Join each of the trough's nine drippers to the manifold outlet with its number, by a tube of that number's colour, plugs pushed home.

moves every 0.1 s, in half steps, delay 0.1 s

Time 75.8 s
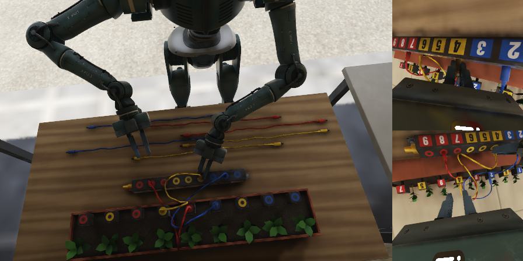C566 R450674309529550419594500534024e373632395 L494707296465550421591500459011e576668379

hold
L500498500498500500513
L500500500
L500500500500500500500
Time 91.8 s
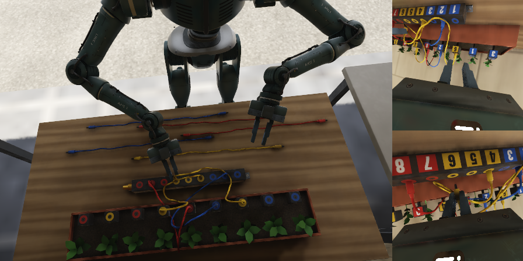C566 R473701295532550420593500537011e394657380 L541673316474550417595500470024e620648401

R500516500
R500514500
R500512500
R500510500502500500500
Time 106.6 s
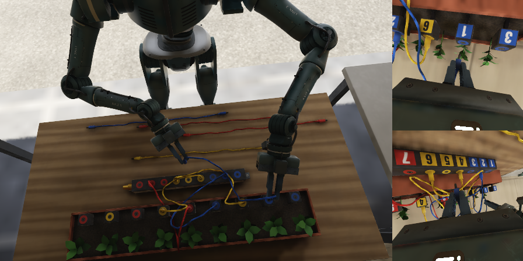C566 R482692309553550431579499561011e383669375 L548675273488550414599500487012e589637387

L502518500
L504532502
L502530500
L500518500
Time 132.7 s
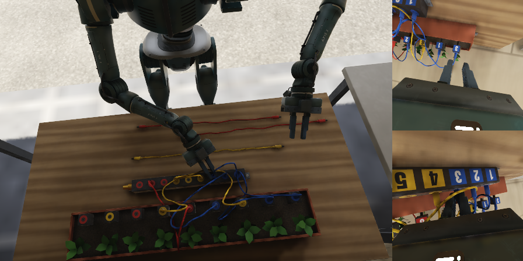C566 R507708298549550428583500556011e415677374 L574673320492549413600500490024e606619431

R498548506514500507500
R498534504510500505500e500496496
R500520502506500502500e498496496
R500508500502500500500e498498498
R502498500500500500500
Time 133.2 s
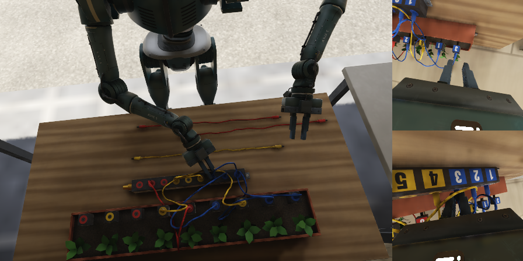C566 R507708298549550428583500556011e414677373 L574674319492549413600500490024e606619431

R502496500500500500500
hold
hold
R502498500500500498513
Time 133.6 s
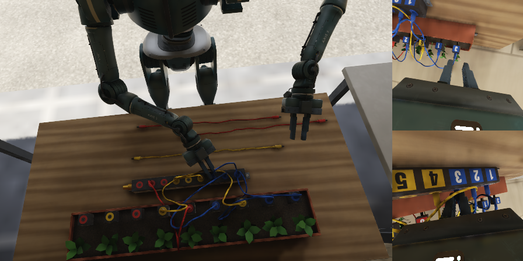C566 R507708298549550428583500556011e414677373 L574674319492549413600500490024e606619431

R502500500
R500502500500500500500
R496502502
R491494511
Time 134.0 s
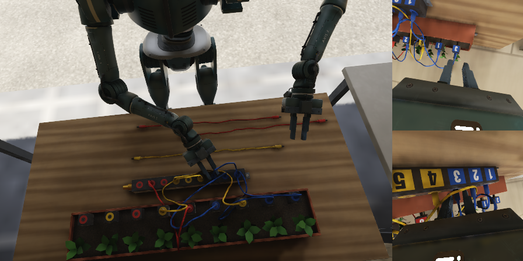C566 R507708298549550428583499556024e414677374 L574673319492549413600500490024e606619431

R482484523
R475474534
R471468542
R473470538
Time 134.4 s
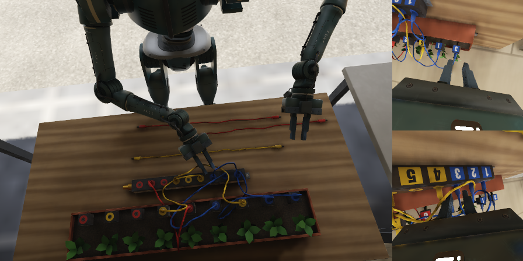C566 R503703304549550428583499556024e409678375 L574674319492549413600500490024e606619431

R480478529
R489488515
hold
hold
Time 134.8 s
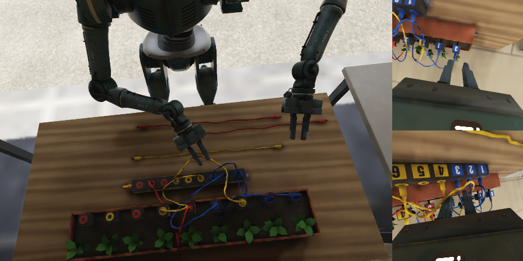C566 R499699310549550428583499556024e403679378 L574674319492549413600500490024e606619431

hold
R486488521500500500495 L500488524500500500495
R469476542500498502500e461498509 L500478548502502498500
R453472559503496508500e445490506 L495476564506506494500
R449474562509492515500 L489484565511512489500
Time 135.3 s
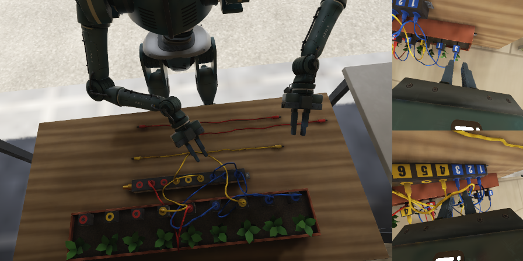C566 R496696314549550429582500557024e399679379 L574671324491550414599500490019e606615436

R452482557512488521500 L488496557517516481500
R456490547512486525500 L485504545522520478500
R459496541514486527500 L483510539522522478500
R461498541514484529500 L485512537522522478500
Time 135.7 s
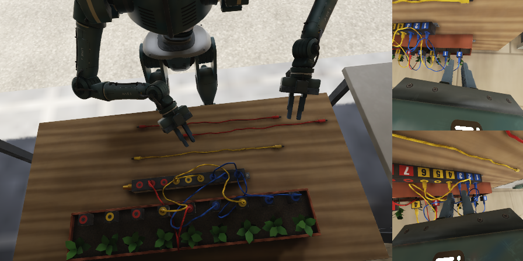C566 R485692326546562437577507563019e388675378 L572670337489561421597489478019e604607444

R461500541514484529500 L485514537522522478500
R459502537516486529500 L483516535524522478500
R459502535516486529500 L484520531524522476500
R461504535514484527500 L484522529522520476500
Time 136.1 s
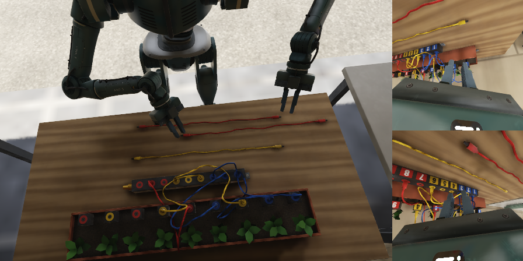C566 R476692335538577449567515573019e383669374 L568672345489575435589478460019e604602443

R461506533514484527500 L486524527522520476500
R464506531514486527500 L486526527522522478500
R464508529514486529500 L486528525522522478500
R464510527514486529500 L488528523522520478500
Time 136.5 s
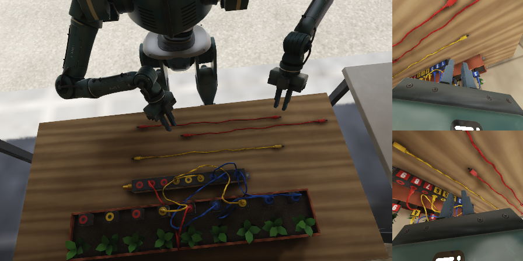C566 R467693343526588461554520582019e381665371 L565678351495586449577471443019e605606439

R466510526514486527500 L491528519522520478500
R468510524516486527500 L491530519522520476500
R470512522516484527500e507482481 L493530517522520476500
R470514520514484529500e508472475 L495532516524520478500
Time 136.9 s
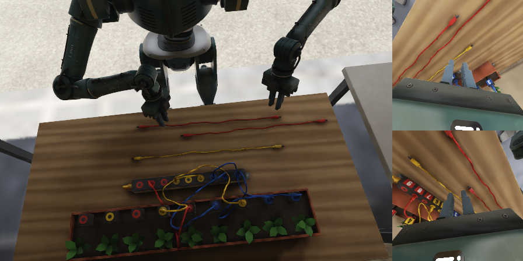C566 R460695348510596473540521589019e382662368 L563684356504593464561470427019e606616433

R473512518512486527500e510468473 L497532514522520478500
R475512516514486527500e512468471 L497532514522520478500
R475514514514486527500e514468471 L499530512522520476500e487552457
R475514512514486527500e518468473 L501530510522520476500
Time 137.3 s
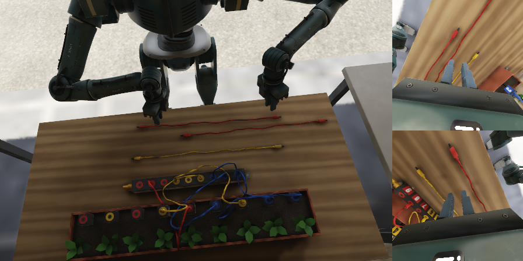C566 R454698353491598483525518595019e384655362 L561691359516597479543474413019e605629424

R475516510514486527500e522468474 L503530510522522476500
R479516508514486527500e526470474 L505530508522520478500
R479516508514484529500e530472474 L507530509522520478500
R479516506514484527500e532474476 L508530507522520478500
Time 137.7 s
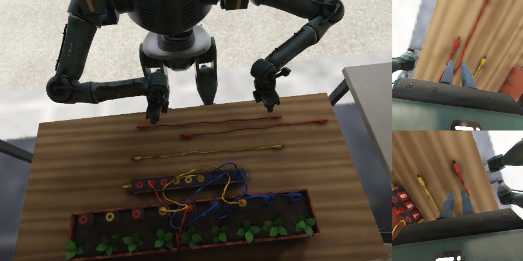C566 R448702355472596492511512599019e388648356 L562698361531595491524483405019e601639415

R480518504514486527500e534476478 L510530505522520478500
R480522504514488525500e531478482 L514532505522520478500
R478532502509490519500e521480488 L520542505515514483500
R476538500503494508500e506488494 L522546504507508492500
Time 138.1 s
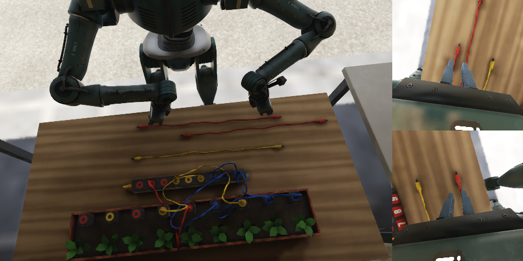C566 R444706356454589497498502600019e396643352 L565705362547588501507497400019e597646409

R484526501502498504500e502492496 L514530503
R494508500 L504508500500500500500
hold
R500500500
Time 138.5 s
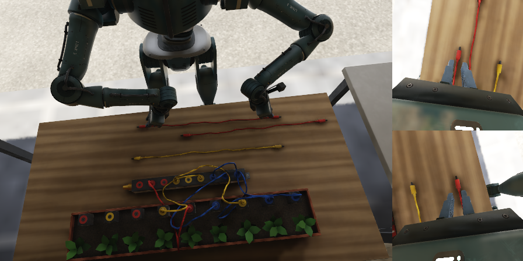C566 R440712356449586498496500600019e397641351 L568711363550586502504500400019e596648409

R498502500 L502502500
R486512501e490492499 L514512499
R472522502e484484499 L526522500500498500500
R468530502e482492503 L528530502
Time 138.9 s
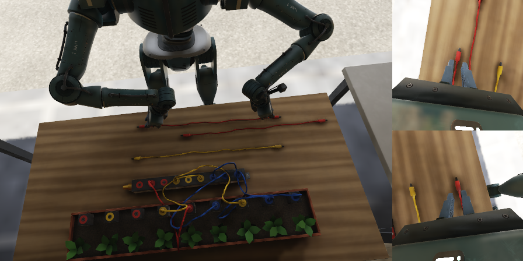C566 R438713356450586498496500600019e396640351 L570713362550587502504500400019e597647410

R474534502 L524534502500498500500
R482532501 L516530499
R488524499 L510524499
R494518500 L504518500
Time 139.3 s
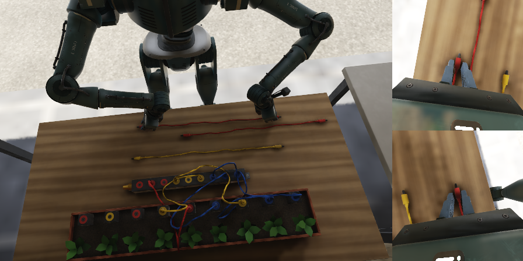C566 R433720357450586498496500600019e393641352 L574719363550587503506500400019e597647412

R498514500 L502514500
hold
hold
R500504500500500498481 L502504500502500500481
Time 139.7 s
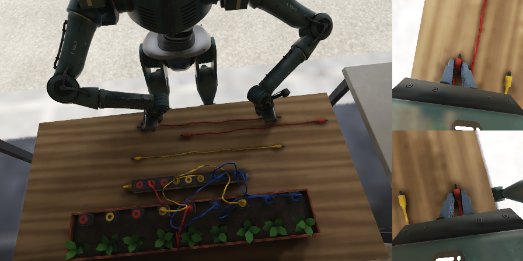C566 R432721357449586498496500600019e393642352 L575721363550586502506499400019e597648412

R500502500 L502502500
hold
hold
hold
R500498498 L500498502
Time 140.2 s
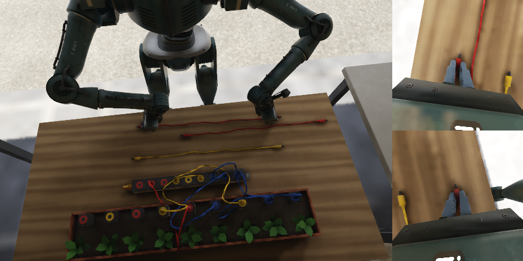C566 R432721357450587498496500600011e392642352 L575721362550586503505500400011e597648412

R502480496 L494480502
R509456493 L486458497
R511434481496504494500 L471440490496496506500
R513422467491508487500 L457432485491492513500
